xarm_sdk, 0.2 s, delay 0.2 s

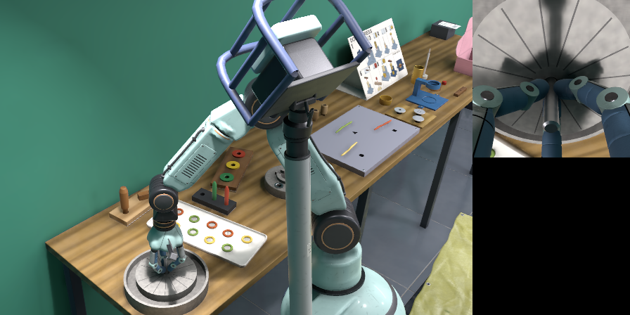R 299 286 72, 0 1 -100, 85 53 1, 5, tips 0 -11 144, 9 6 144, -8 6 144. Base. Camera -550 981 1140, 55 -63 -54, -73 -68 4
arm.set_servo_cartesian([299.1, 286.4, 72.1, 179.6, -0.1, 122.2])
arm.set_gripper_position(29)
arm.move_thumb(0.0, -10.8, 144.4)
arm.move_index(8.8, 5.9, 144.4)
arm.move_middle(-8.3, 5.6, 144.0)
base.move(0.0, 0.0, 0.0)

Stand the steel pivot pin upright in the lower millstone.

arm.set_servo_cartesian([299.1, 286.3, 74.3, 179.6, -0.1, 122.2])
arm.set_gripper_position(13)
arm.move_thumb(0.0, -11.7, 144.7)
arm.move_index(9.5, 6.5, 144.7)
arm.move_middle(-9.2, 6.1, 144.4)
base.move(-0.1, -0.1, 0.0)
